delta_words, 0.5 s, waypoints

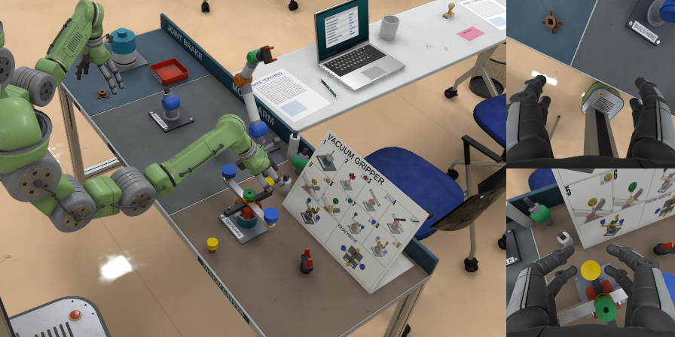R 151 1240 1244, 54 82 16, 28 0 -96, 46, tips 18 -31 147, 18 31 147, -18 30 146, -18 -30 147. L -427 1215 1636, 2 100 1, 88 -1 -48, 126, tips 18 74 147, 18 -74 147, -18 -74 147, -18 74 147. Base. Camera 1400, 5 70 72, 100 -7 0

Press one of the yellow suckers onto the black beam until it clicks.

R left 1 up 19 close 1t500500500i500500500m500501500r500500500 L right 0 B500500500
